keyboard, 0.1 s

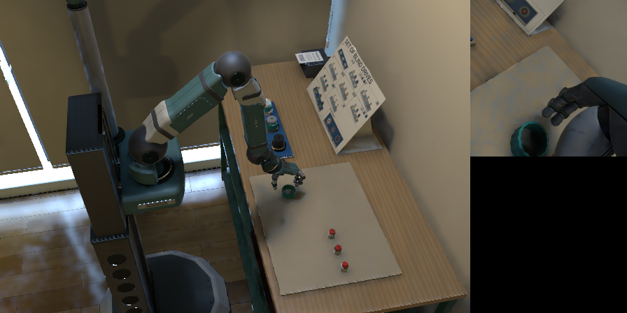R 166 1370 1170, 0 100 0, 97 0 26, 64, tips 15 7 125, 24 86 125, 6 86 125. Base. Camera 1434, -1 72 69, 100 1 0

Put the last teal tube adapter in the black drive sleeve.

> d3 f2
